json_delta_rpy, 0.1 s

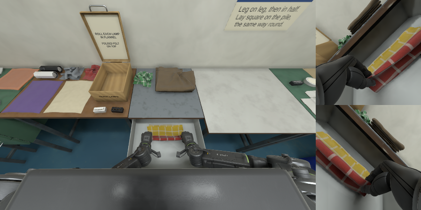R 331 -164 684, 22 1 -98, 97 5 22, 1, tips 12 28 106, 17 42 105, 3 42 106, -10 38 103, -23 40 92. L 332 51 683, 22 -1 -98, -97 6 -22, 0, tips 13 -31 106, 18 -43 106, 4 -42 108, -10 -39 102, -23 -40 92. Base. Head 0 56. Camera 122 -1 1387, 56 0 -83, 0 -100 0

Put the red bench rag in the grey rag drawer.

{"right": {"position": {"x": -5.5, "y": 0.3, "z": -3.7}, "rotation": {"roll": 0.3, "pitch": 0.8, "yaw": 0.0}, "grip": 0.00}, "left": {"position": {"x": -6.1, "y": 0.1, "z": -3.1}, "rotation": {"roll": 0.2, "pitch": 1.4, "yaw": 0.0}}}
